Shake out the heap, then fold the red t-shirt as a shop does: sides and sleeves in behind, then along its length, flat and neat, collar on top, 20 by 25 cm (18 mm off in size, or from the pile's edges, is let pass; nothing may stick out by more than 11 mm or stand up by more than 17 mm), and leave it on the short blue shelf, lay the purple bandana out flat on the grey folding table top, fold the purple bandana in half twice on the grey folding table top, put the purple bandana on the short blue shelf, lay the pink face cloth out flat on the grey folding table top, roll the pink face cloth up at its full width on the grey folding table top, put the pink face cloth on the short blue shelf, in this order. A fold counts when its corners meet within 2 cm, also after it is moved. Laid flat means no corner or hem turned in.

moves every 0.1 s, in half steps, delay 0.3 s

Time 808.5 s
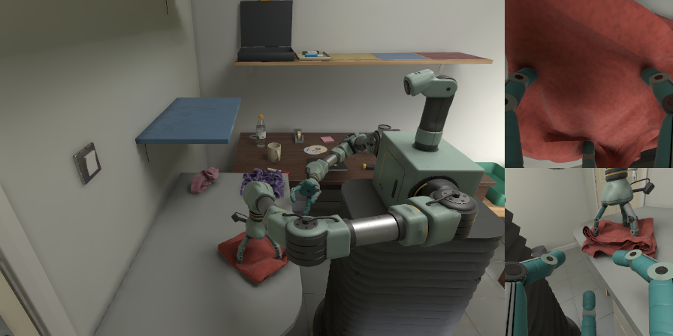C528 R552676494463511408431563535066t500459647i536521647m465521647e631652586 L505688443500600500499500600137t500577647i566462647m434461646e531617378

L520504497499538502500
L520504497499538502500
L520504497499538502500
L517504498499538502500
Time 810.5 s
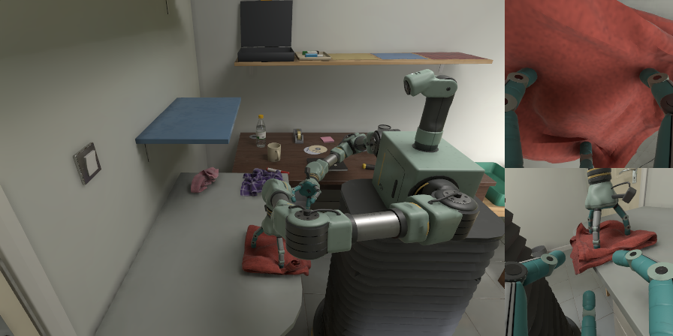C528 R552676493463511408431563535066t500459647i536521647m465521647e631652586 L519688445500600500572500569137t500576647i566462647m435457646e531612378

Lm498505501
hold
Lt500503499m499505500
hold
L506504497502500501500
Lm500504501
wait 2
Lt500501500
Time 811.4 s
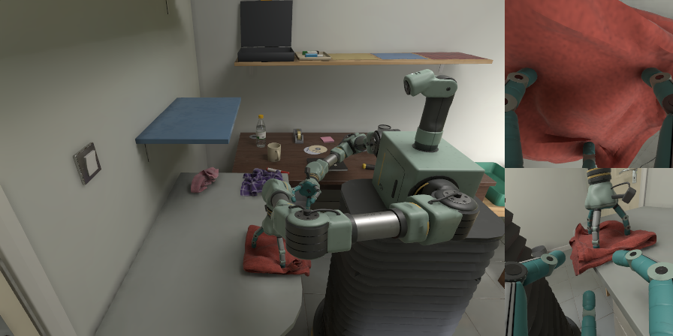C528 R552676493463511408431563535066t500459647i536521647m465521647e631652586 L520688445500600500573500569139t500577646i566462647m432461646e531612378

Lm501504501
hold
hold
Lm501505501
hold
hold
Lt500501500
Lm502505501
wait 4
Lm502504501
hold
hold
Lt500500499
hold
hold
Lt500500501
hold
L504504497
hold
Lm503504501
hold
hold
L508504498
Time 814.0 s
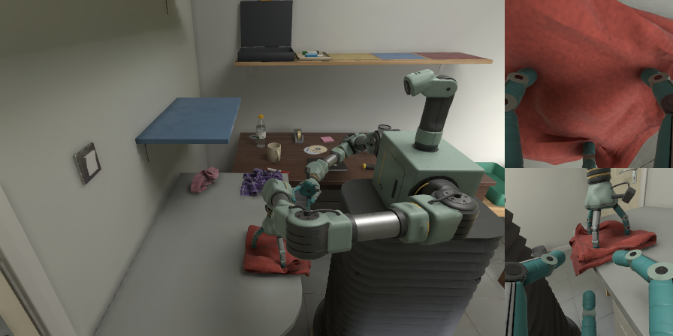C528 R552676493463511408431563535066t500459647i536521647m465521647e631652586 L520688445500600500573500569138t500577647i566462647m433462646e531612378

L511504497m503504502
L516504495
L518504496
L521504495
L521504495t500501499m501505501
L519504494
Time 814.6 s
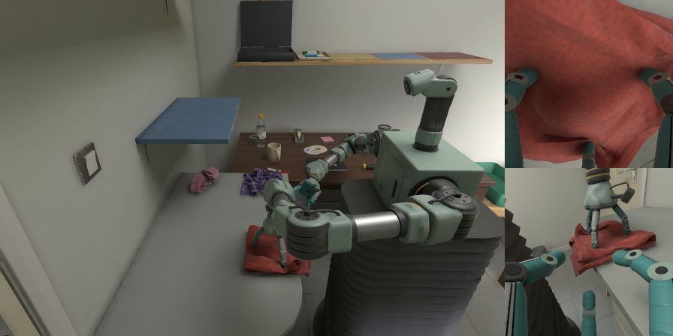C528 R552676494463511408431563535066t500459647i536521647m465521647e631652586 L520688445500600500573500569137t500576647i566462647m434461647e531612377

L516504495m500505501
Lm499505501
Lt500501500
Lm498504500
